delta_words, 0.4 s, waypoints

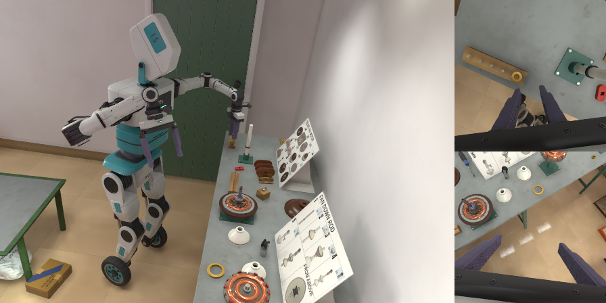R -168 704 1167, 30 91 -28, -71 3 -70, 128. L 138 919 1881, 0 100 1, 50 1 -87, 42. Base. Camera 1024, 5 48 87, 99 -11 0

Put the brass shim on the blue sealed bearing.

R right 0 L right 7 down 15 away 44 tipaway 0 B500500500
